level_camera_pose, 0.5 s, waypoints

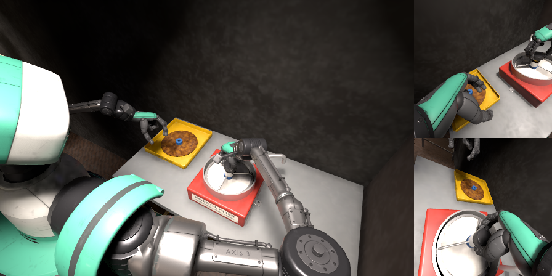R 67 641 520, 0 100 0, -37 0 93, 37, tips 15 21 124, 24 72 125, 6 75 125, -10 43 56, -22 42 51. L -214 598 641, 30 91 -29, -69 0 -72, 51, tips 15 -14 125, 23 -80 126, 7 -80 125, -10 -40 66, -21 -39 60. Base. Camera 804, -2 69 72, 100 2 0
R517660380500600500463500593037t500500500i500500500m500500500r500500500l500500500 L447650410530591471431500428051t500500500i500500500m500500500r500500500l500500500 B500500500

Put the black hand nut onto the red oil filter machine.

R517661381501600500544500590023t504534488i498485497m500481494 L447649410530591471431500428051l499499499
